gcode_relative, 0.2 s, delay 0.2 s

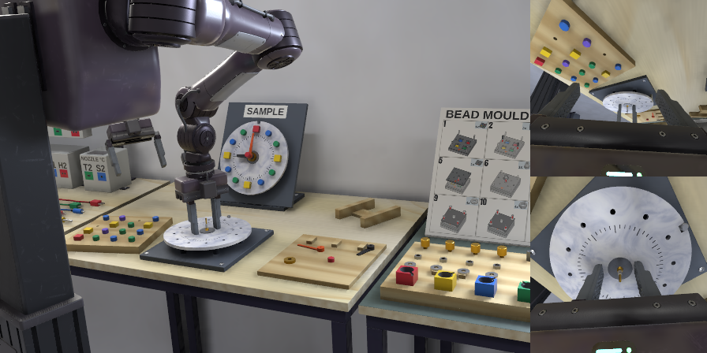R 344 94 51, 0 -1 -100, 97 -23 0, 44. L 369 379 144, -14 -53 -84, 97 -26 0, 110. Base. Camera -530 -1083 571, 65 71 -27, 73 -68 -7

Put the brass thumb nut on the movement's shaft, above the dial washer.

T1 G91 G1 X2.0 Y-9.6 Z18.8 A0.2 B0.0 C3.0 S36.5
